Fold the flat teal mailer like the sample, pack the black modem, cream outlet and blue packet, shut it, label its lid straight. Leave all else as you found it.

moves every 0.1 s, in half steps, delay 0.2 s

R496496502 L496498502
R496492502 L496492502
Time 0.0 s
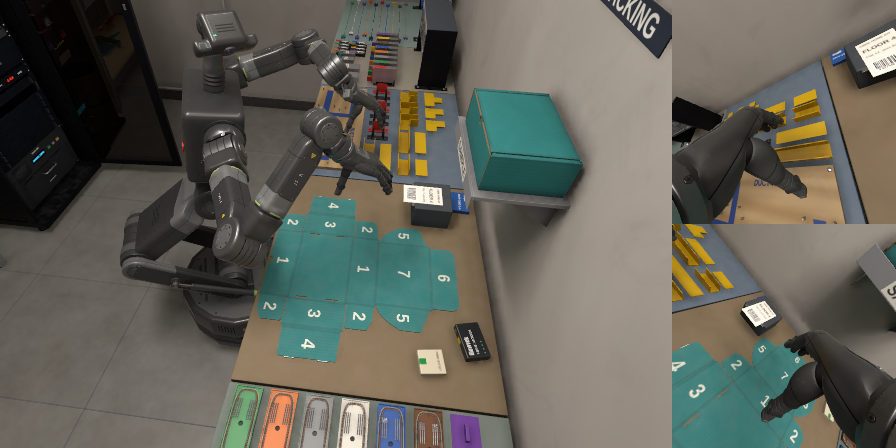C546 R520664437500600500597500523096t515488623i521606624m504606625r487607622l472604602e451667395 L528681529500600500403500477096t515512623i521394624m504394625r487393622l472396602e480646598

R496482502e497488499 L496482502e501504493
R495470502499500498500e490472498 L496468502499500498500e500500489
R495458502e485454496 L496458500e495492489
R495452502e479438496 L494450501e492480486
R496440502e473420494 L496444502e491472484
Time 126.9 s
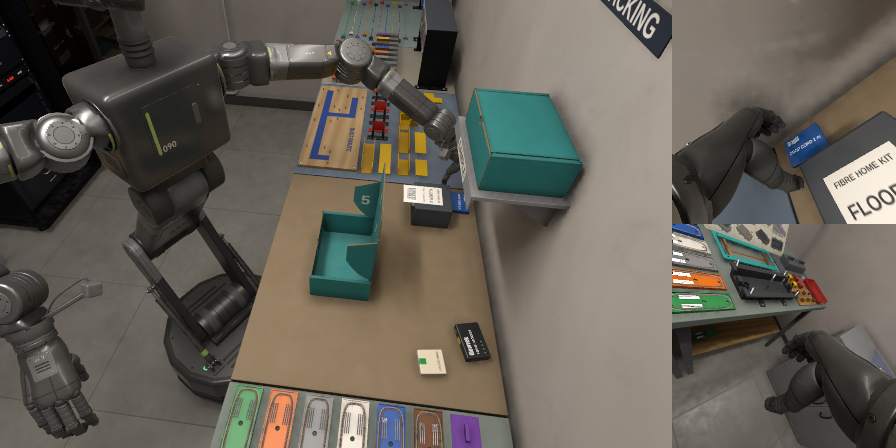C546 R392684317500600500548500412076t515501624i521592626m504593626r487593622l473594607e310606360 L602704486500600500402500519084t514503624i521403625m504404625r487403622l472402606e515625526

L500514500
L500532500
L500544500500498500500
L500546500
L498540501
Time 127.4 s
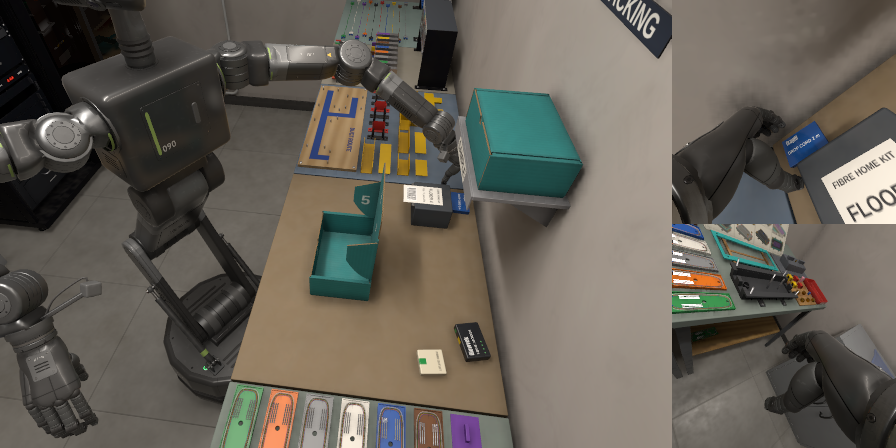C546 R392684317500600500548500412076t515501624i521592626m504593626r487593622l473594607e310606360 L602708486500600500402500519084t514503624i521403625m504404625r487403622l472402606e515628524

L498528501
hold
L500504500
Lt501500500
Lt501496500i500503500m500503500r501502500l500502501
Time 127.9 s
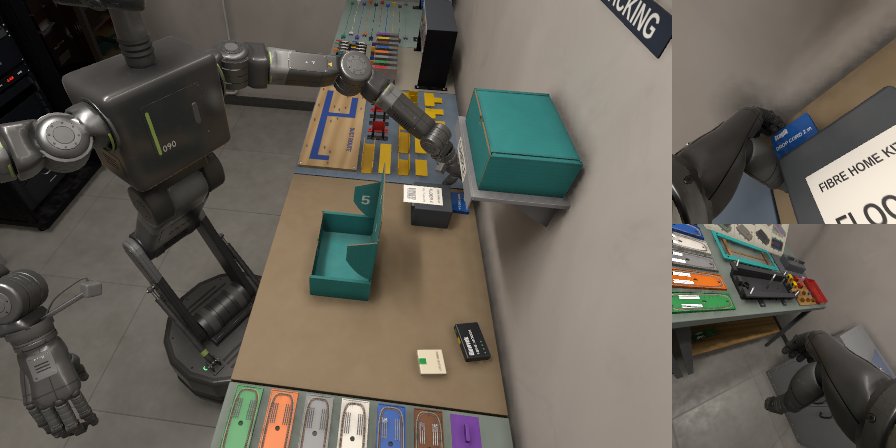C546 R392684317500600500548500412076t515501624i521592626m504593626r487593622l473594607e310606360 L602716486500600500402500518084t514503624i521403625m504404625r487403622l472402606e515632521

Lt500494500i500505500m500506500r501504500l500504502
Lt500494500i500505500r500504500l500504502
Lt500494500i500505500m500505500r500504500l500504502
Lt500494500i500505500m500505500r500505500l500504502
Lt500494500i500505500m500505500l500504501
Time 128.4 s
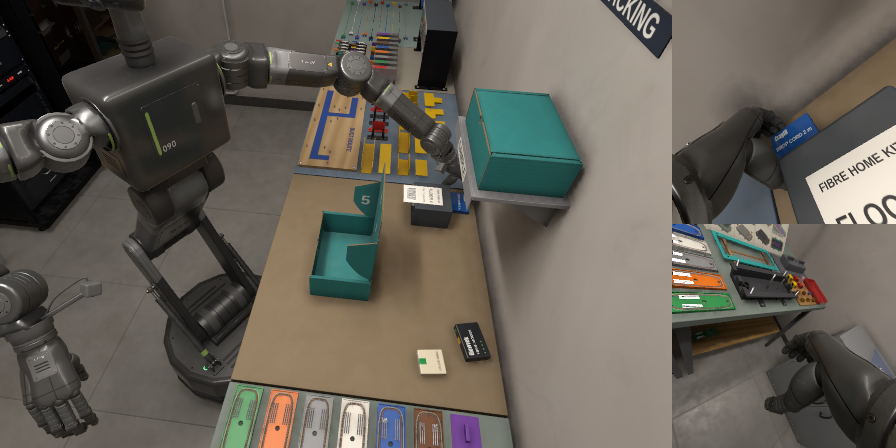C546 R392684317500600500548500412076t515501624i521592626m504593626r487593622l473594607e310606360 L602716486500600500402500518073t515497624i521409625m504409625r488407622l472406608e515632521

Lt500495500i500505500m500505500r500505500l500505501
Lt500495500i500505500m500505500r500505500l500503500
Lt500495500i500505500m500505500r500505500l500500499
Lt500496500i500505500m500505500r500505500l499498499
Lt500496500i500505500m500505500r500505500l499497498
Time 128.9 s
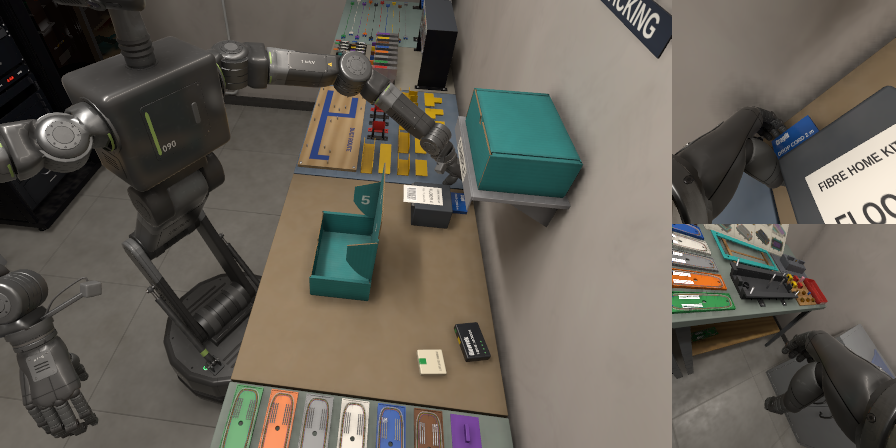C546 R392684317500600500548500412076t515501624i521592626m504593626r487593622l473594607e310606360 L602716486500600500402500518057t515489624i521417625m504417625r488415622l473417611e515632521

Lt501501500i500501500m500505500r500505500l499497498
Lt501496500i500501500m501500500r500506500l499500498
Lt501488500i500504500m501500500l499505498
Lt501481498i500508499m500502499
Li500509499m500504499
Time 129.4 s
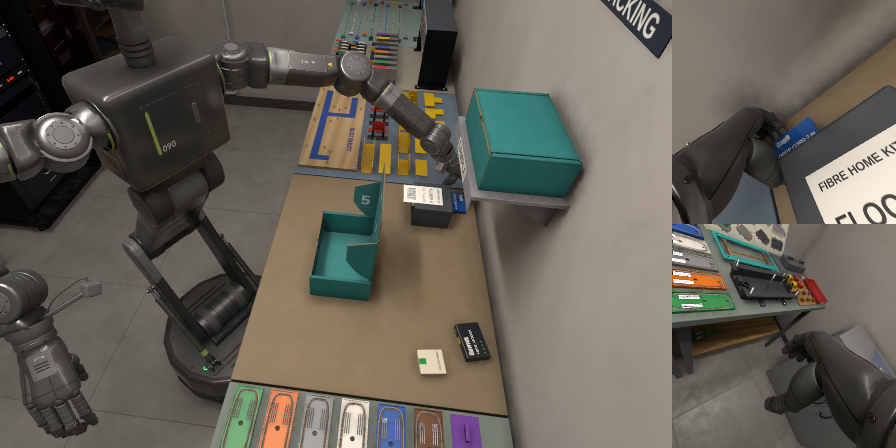C546 R392684317500600500548500412076t515501624i521592626m504593626r487593622l473594607e310606360 L602716486500600500402500518053t515488624i521420625m504421625r488423622l473419611e515632521

L502496499t500482497i500511499m500506499r500503499l500502500
L502480499
L502458499
L501434502e499456522
L499420503
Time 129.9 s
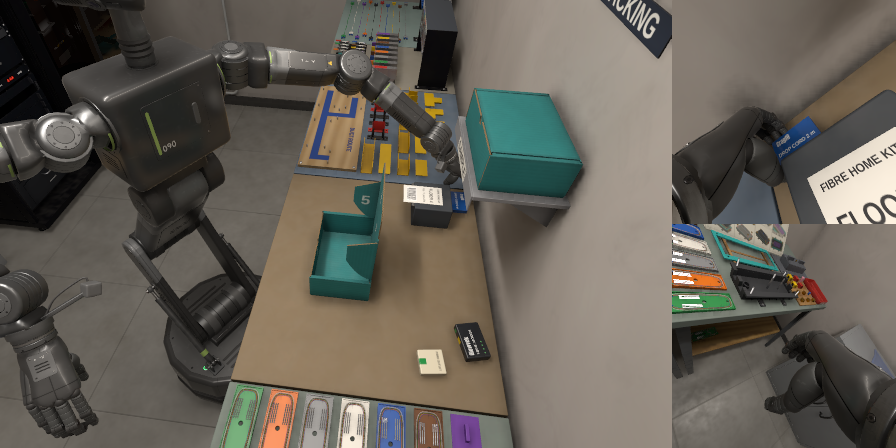C546 R392684317500600500548500412076t515501624i521592626m504593626r487593622l473594607e310606360 L602712485500600500402500518049t515485624i521421626m504421625r488423621l473424609e515630523

L498416501
L498424501
L498452501
L500480500
hold
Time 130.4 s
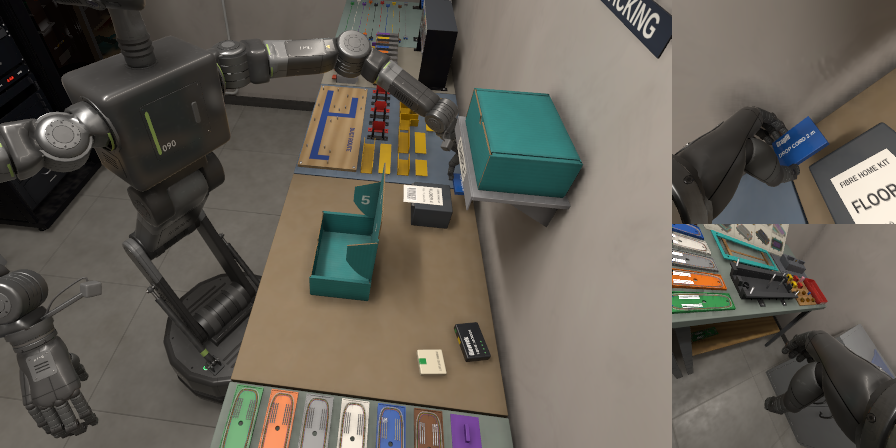C546 R392684317500600500548500412076t515501624i521592626m504593626r487593622l473594607e310606359 L602694486500600500402500518049t515485624i521421626m504421625r488423621l473424609e514620529

hold
hold
L472490501
L444478501
L420470502
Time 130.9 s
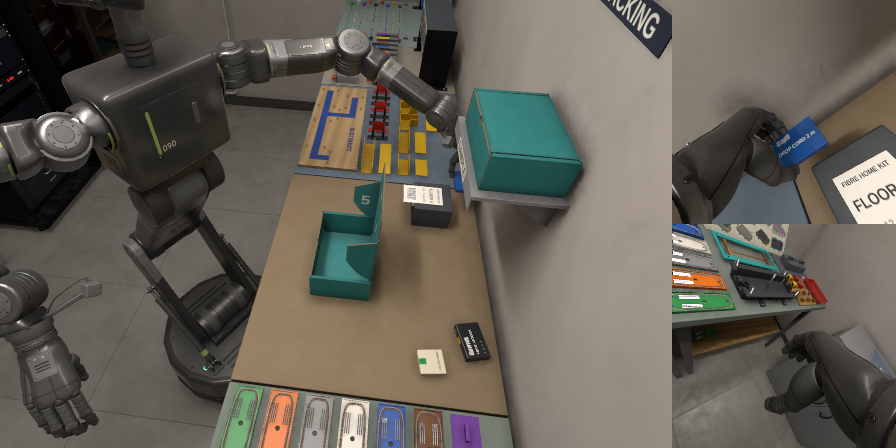C546 R392684317500600500548500412076t515501624i521592626m504593626r487593622l473594607e310606359 L600693486500600500402500518049t515485624i521421626m504421625r488423621l473424609e514620531

L407470502
L399474503e460486572
L398476501
L396478502
L396480502
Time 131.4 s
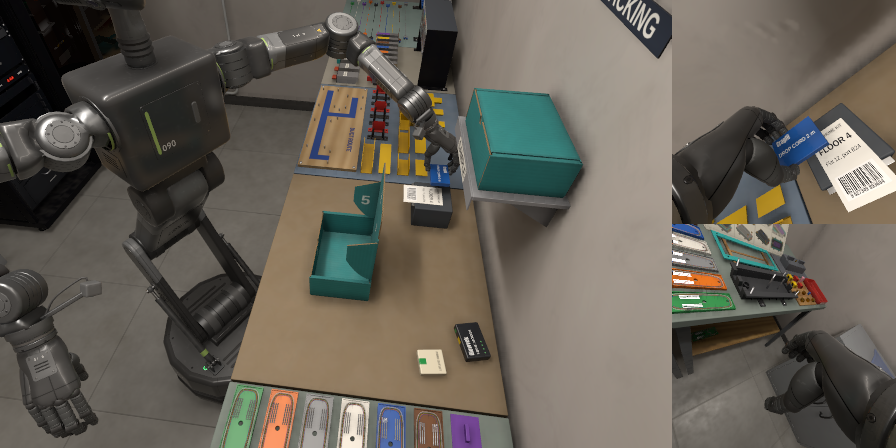C546 R392684317500600500548500412076t515501624i521592626m504593626r487593622l473594607e310606359 L577686486501600500402501518049t515485624i521421626m504421625r488423621l473424609e505616549

L398484501
L398486501
L398488501
L400490501
L415494500t499482497
